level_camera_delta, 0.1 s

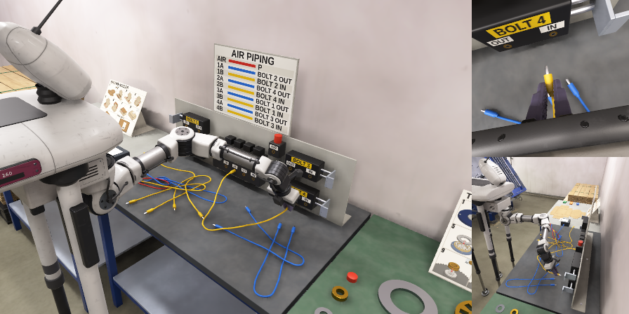R 229 762 1082, 32 87 38, 75 1 -66, 12. Base. Camera 1705, 2 46 89, 100 -4 0

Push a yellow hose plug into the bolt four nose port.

R530512516500500499488 B500500500
